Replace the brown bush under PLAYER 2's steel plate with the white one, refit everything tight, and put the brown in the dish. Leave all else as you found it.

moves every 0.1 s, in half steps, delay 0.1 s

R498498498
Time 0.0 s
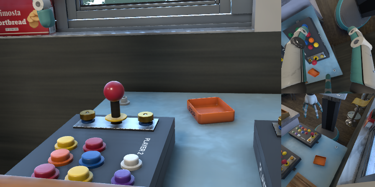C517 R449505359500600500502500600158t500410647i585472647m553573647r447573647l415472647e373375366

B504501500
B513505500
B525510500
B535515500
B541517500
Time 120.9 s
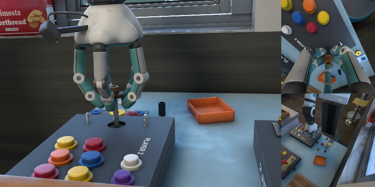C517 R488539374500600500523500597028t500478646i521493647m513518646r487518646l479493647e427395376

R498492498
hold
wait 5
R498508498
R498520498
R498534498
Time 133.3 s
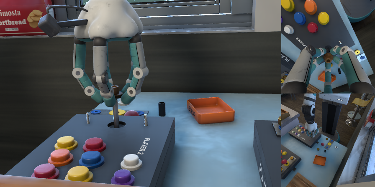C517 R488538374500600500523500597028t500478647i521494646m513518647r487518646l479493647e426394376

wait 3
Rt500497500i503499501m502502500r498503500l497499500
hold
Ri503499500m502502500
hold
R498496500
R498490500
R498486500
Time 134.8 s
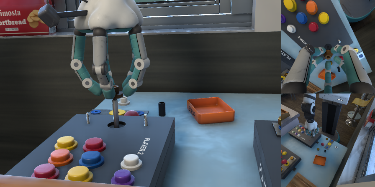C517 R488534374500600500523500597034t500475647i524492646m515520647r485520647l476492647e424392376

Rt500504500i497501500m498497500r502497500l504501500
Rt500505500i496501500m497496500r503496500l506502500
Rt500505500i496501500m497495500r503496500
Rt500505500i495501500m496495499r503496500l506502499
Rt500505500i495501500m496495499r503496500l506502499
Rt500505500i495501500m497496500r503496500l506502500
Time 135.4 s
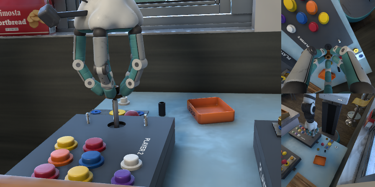C517 R488534374500600500523500597023t500481647i520494647m512516647r488516647l482494647e424392376

Rt500506500i495502500m497496500r503496500l505501500
Rt500506499i495502500m497496500r503496500l505502500
Rt500501499i497501500m500500499r504496500l502501499
Ri500500499r504495500l501500499
Rt500506497i494502496m496494496r503496497l507502496
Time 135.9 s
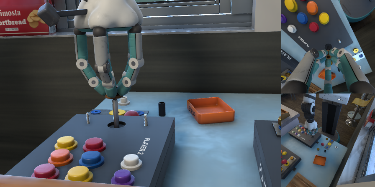C517 R488534374500600500523500597014t500484648i516495648m509513648r492511648l487496648e424392376

Rt500510496i489504494m493490495r505493494l511504494
Rt500513494i485506492m491488493r507490492l515505492
Ri484505492r507489492
R496496500
R496488500t500511495i485504492m493488493
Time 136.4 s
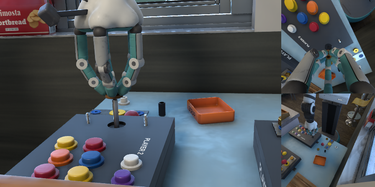C517 R488534374500600500523500597012t500486647i516495648m508512647r492511647l487496648e424392376

R496480500t500509495i487503492m495489494r507491493l513504492
R498474500t500510494i486504492m495488493l515505491
R498476498t500511494m494488493r507491493l516506490
R498490498l515505491
hold
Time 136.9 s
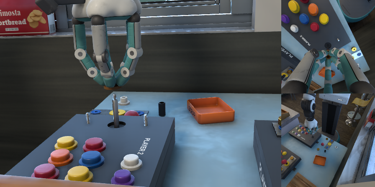C517 R488530374500600500523500597011t500485647i515495647m507511647r493510646l487496648e422390376

hold
hold
hold
R506498506
R519498515i487503493m494487493r506490494
R536500529
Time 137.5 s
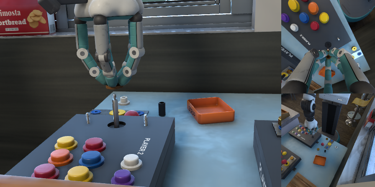C517 R489530375500600500524500597011t500485647i515495647m507511647r493510646l487496648e422390376

R553502542
R570502553
R579504560
R581508562
R579514562
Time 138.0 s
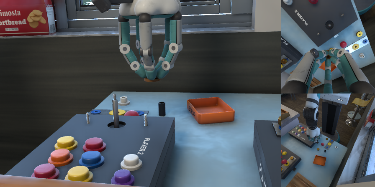C517 R507531388500600500523500597011t500485648i514495647m507511647r492510647l487495648e430399382

R579518562m495487492r505491494
R579524560
R575536556
R568548553
R558560544
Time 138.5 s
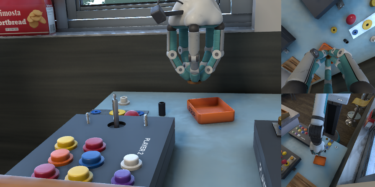C517 R526538403499600500523501597011t500485648i514495647m508511647r492510646l487495648e442419390

R543568533502500498500
R524562518
R508548505
R502532498i487502493m495486492l516506490
R498522498
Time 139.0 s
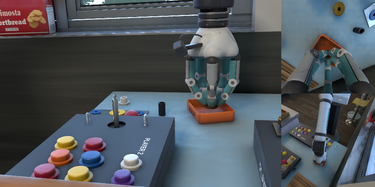C517 R536555411500600500523500597011t500485648i514495647m508511647r492510646l487496648e448442394

R498510498
hold
hold
hold
Rt500506497i493502497m497493496r502496497l509502495
Rt500501500i499500500m499500500r500499500l500499500
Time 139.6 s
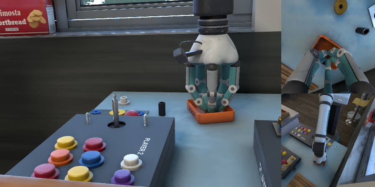C517 R536557411500600500523500597011t500485648i514494647m508511647r492510646l487496648e448444394

Rt500499500i501500500m500501500r499500500l499500500
Rm501500500r500501500l499500500
Rt500499499i501500499m501500499r500501499
Ri501499499m501500499r499501499l498500499
Rt500495500i504498500m503504500r497504500l495499500
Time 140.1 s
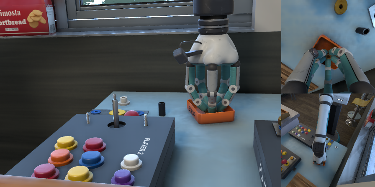C517 R536557411500600500523500597015t500483648i517494647m509512647r492511646l486495648e448444394

Rt500494499i505498500m505506500r496505501l493498500
Rt500496499i504500500m503505500l495498500
Rt500500499i501501500m501502500r498503500
Rl499500499
hold
R498492498
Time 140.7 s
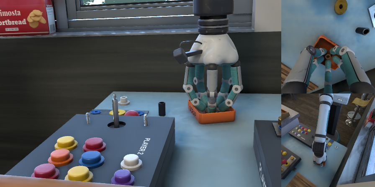C517 R536557411500600500523500597026t500479647i521493647m513517647r488517646l480494647e448444394

R498482498
R494474500
R486470503
R469472514
R448476528
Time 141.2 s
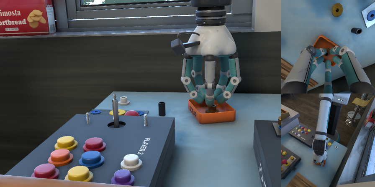C517 R535552412500600500523500597026t500479647i521493647m512517647r487517646l480494646e448439395

R427480540
R415484545
R409488547
R409492547
R410494549
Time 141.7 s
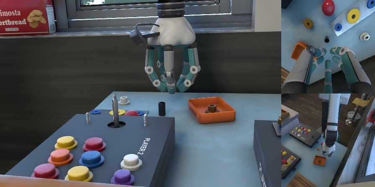C517 R514548424501600500523500597026t500479647i521493647m512517647r487517646l480494646e440420400

R408496549
R413496547
R423496540
R440496531
R459498519
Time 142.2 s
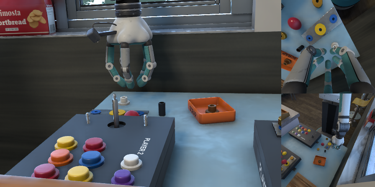C517 R492548436501600500523500597026t500479647i521493647m512517647r487517646l480494646e431409408

R479498510
hold
R498498498
hold
R498498498
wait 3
R496506498
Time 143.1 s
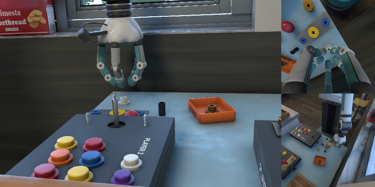C517 R488548438500600500523500597026t500479647i521493647m512517647r487517646l480494646e429407410

R494518500
R494534500
R496544498
R498540498
R498526498
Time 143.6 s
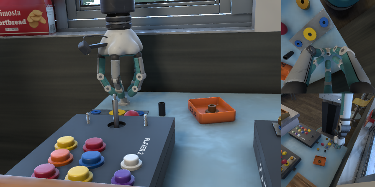C517 R488556438500600500523500597026t500479647i521493647m512517647r487517646l480494646e431411411

R498510498
R498502498
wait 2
Rt500502500i498501500m499499500r501499500l501500500
Rt500505500i495502500m497496500r503496500l504501500
Ri494502499
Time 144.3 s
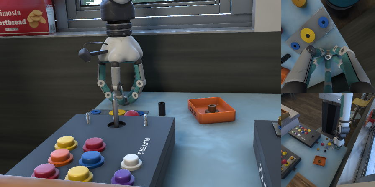C517 R488559438500600500523500597026t500479647i520493647m512517647r487517646l480494646e433414412

Rt500505500i494502499m497496500r503496500l505501500
Rt500505500i495502500m497496500r503496500l505501500
Rt500505500i495501500m497496500r503496500l505501500
Rt500501499i499500499m499498499r501499499l501501499
Rt500504497i494502496m496494496r504495496l506502496
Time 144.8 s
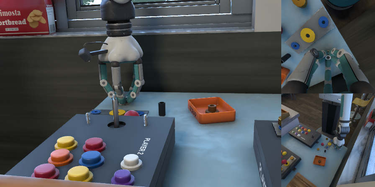C517 R488558438500600500523500597014t500486647i514496648m509513648r491512648l485495647e433414412

Rt500507495i490503493m494491493r506492493l510504493
Rt500507496i490503494r506492494l510503494
R498496498
R498486498l510503495
R498470498
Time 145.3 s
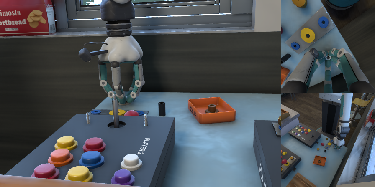C517 R488558438500600500523500597014t500486646i514496647m509513647r491513647l485495647e433414412

R499446492
R499424482
R499412460
R497414438
R498428420
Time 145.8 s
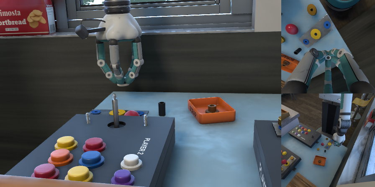C517 R488543434501600500523500597014t500486646i514496647m509513647r491513647l485495647e427403407

R499442408
R498458398
R497468392
R499478390
R499484390
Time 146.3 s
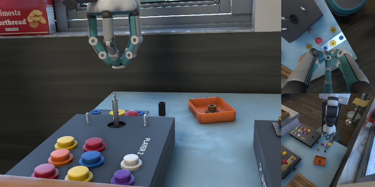C517 R488529410500600501523499597014t500486646i514496647m509513647r491513647l485495647e421391393

R497492390
R497496392
R498504400
R499512414
R498520444
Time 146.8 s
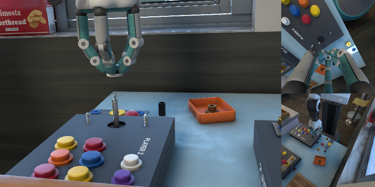C517 R488528384500600501523499597014t500486646i514496647m509513647r491513647l485495647e420389379

R498520474
R499512492
hold
hold
hold
